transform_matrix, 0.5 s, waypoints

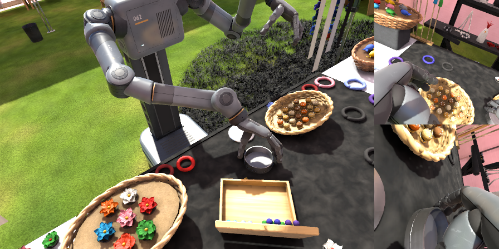R 743 9 27, 40 -30 -87, 66 75 5, 96, tips 16 -12 121, 29 106 123, 6 107 124, -18 107 121. L 528 301 276, 32 -69 -65, -81 -55 19, 96, tips 17 13 122, 29 -106 124, 6 -107 125, -18 -107 121. Camera 1076 -382 662, -66 31 -68, 53 84 -14
right matrix: -0.634 0.662 0.400 0.743 0.592 0.748 -0.300 0.009 -0.498 0.047 -0.866 0.027; gripper: 0.096; thumb: 0.016 -0.012 0.121; index: 0.029 0.106 0.123; middle: 0.006 0.107 0.124; ring: -0.018 0.107 0.121
left matrix: 0.488 -0.814 0.315 0.528 -0.475 -0.550 -0.687 0.301 0.733 0.186 -0.655 0.276; gripper: 0.096; thumb: 0.017 0.013 0.122; index: 0.029 -0.106 0.124; middle: 0.006 -0.107 0.125; ring: -0.018 -0.107 0.121

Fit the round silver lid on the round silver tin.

right matrix: -0.733 0.602 0.316 0.722 0.565 0.798 -0.211 0.015 -0.379 0.024 -0.925 0.080; thumb: 0.017 -0.012 0.121
left matrix: 0.488 -0.814 0.315 0.528 -0.475 -0.550 -0.687 0.300 0.733 0.185 -0.655 0.276
